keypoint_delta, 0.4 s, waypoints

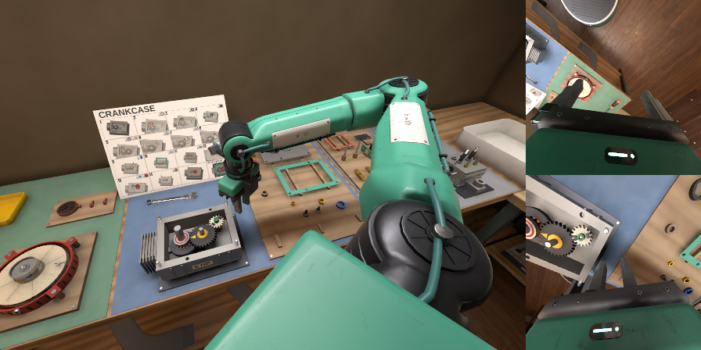R -56 485 409, 0 100 0, 54 0 84, 26. L -517 170 -50, 0 100 0, -66 0 -75, 110. Base. Head -49 42. Camera 599, 0 68 74, 100 0 0

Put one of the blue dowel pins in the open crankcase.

R648549536500500500500500500 L500500500500500500500500500 B500500500 E501500
